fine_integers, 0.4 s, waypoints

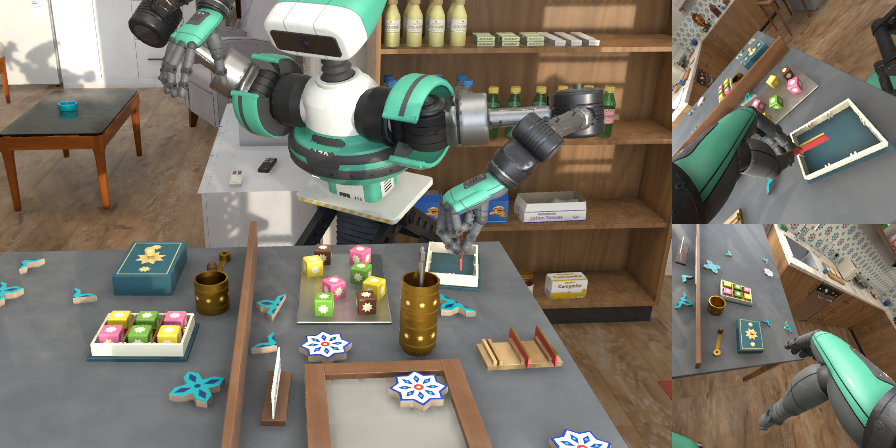R 423 -80 298, 0 0 -100, 100 0 0, 96, tips 15 -12 123, 21 106 124, 4 106 125, -13 107 122, -28 104 102. L 353 437 80, 1 0 -100, -48 87 0, 0, tips 15 -39 124, 24 -51 126, 6 -53 125, -10 -43 56, -22 -42 51. Base. Camera 1410 924 602, -75 -53 -39, -58 82 0
42307,-8031,29832,-22205,-22209,26,9600,1494,-1203,12307,2112,10563,12425,394,10632,12533,-1255,10667,12163,-2814,10435,10223,35329,43695,8007,-7831,30281,-11,0,1508,-3911,12404,2388,-5129,12584,579,-5287,12488,-1048,-4320,5573,-2197,-4158,5087,0,0,0

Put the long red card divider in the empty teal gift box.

42326,-8042,29824,-22204,-22212,12,9600,1492,-1200,12307,2112,10562,12425,393,10631,12533,-1256,10666,12164,-2815,10434,10224,30737,39942,6741,-6937,30596,-8,0,1694,-4988,12089,2216,-4498,12350,553,-4874,12286,-1071,-4354,5551,-2137,-4110,5174,6,-4,-1
